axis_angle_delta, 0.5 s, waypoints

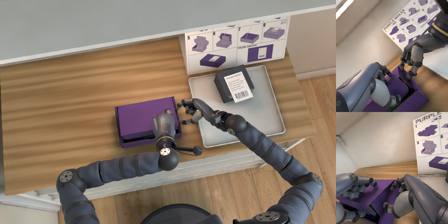R 535 -114 880, 4 83 -56, 100 -3 3, 23, tips 20 21 124, 17 75 125, 6 44 72, -10 41 64, -21 40 58. L 510 -56 901, 34 -2 -94, -92 20 -33, 37, tips 15 -13 124, 14 -85 125, 6 -44 74, -10 -40 66, -22 -39 60. Base. Camera 152 39 2115, 31 -9 -95, -25 -97 1

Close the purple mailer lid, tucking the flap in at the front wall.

right position: -0.2 0.1 -1.3; rotation: -0.45 0.88 0.17 1.9; gripper: 2.7; thumb: -0.5 -0.4 0.0; index: -0.3 0.1 0.0; middle: 0.0 0.0 -0.1; ring: 0.0 0.0 0.0; little: 0.0 0.0 0.0
left position: -1.5 0.2 -0.4; rotation: 0.03 1.00 0.00 5.0; gripper: 3.5; thumb: 0.1 0.1 0.1; index: 0.1 0.1 0.1; middle: 0.0 0.0 0.0; ring: 0.0 0.0 0.0; little: 0.0 0.0 0.0
base: 0.0 0.0 0.0
